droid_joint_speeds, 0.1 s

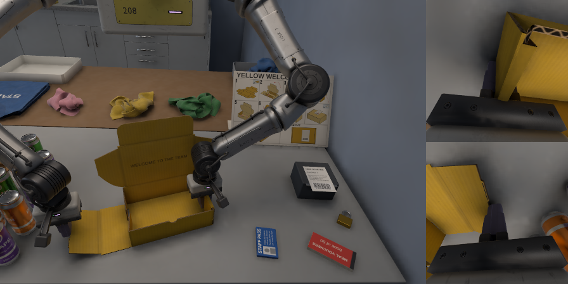R joints 56 40 -107 88 59 -53 -130, 431 -250 46, 0 -2 -100, 22 -98 2, 0. L joints 51 29 -111 94 47 -60 -83, 349 126 24, 0 1 -100, 21 -98 -1, 9. Torso joints 547. Base. Camera 907 42 664, -80 14 -59, 14 99 6

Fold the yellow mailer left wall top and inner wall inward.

[0.06, -0.06, 0.03, 0.23, -0.08, -0.22, 0.27, 0.99, 0.00, 0.01, 0.00, 0.00, 0.00, 0.00, 0.00, 1.00, 0.000, 0.000, 0.000, 0.00]
